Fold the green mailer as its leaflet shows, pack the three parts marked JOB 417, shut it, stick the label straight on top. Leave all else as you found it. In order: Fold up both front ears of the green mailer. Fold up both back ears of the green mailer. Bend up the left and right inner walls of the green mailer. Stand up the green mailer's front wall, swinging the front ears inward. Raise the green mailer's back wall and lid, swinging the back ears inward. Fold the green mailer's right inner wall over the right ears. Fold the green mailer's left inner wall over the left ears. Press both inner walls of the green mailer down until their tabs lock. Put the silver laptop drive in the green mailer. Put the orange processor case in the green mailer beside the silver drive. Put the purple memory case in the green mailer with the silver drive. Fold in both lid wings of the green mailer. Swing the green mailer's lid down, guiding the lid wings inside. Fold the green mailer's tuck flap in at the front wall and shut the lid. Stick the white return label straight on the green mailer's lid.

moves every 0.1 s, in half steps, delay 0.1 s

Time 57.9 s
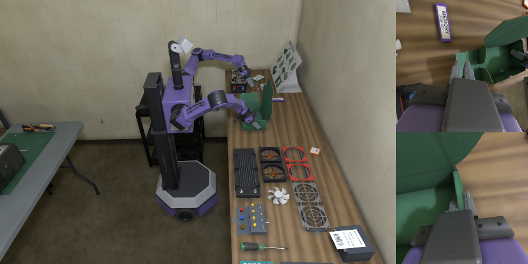C538 R580786614562578498497500400013e512693557 L583761706549576457465472411010e481719768

L511540536480454499500
L509550521480456499500
L504574495483462499500
L502588476486468498500
L500572472490480499500
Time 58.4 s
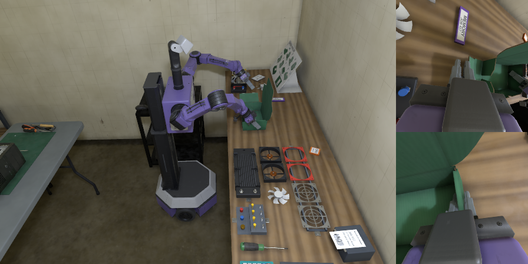C538 R580786614562578498497500400013e512693557 L584773709561570464493460409010e478725770

L500542482
hold
hold
hold
hold
L500492479
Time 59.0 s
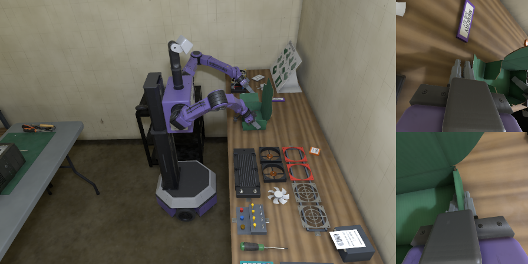C538 R580786614562578498497500400013e512693557 L584778707563569465496457410010e479725770

L498484456502498501500
L496476436
L496472431500498500500
L495464428500498500500e534462479
L498454428e533458476
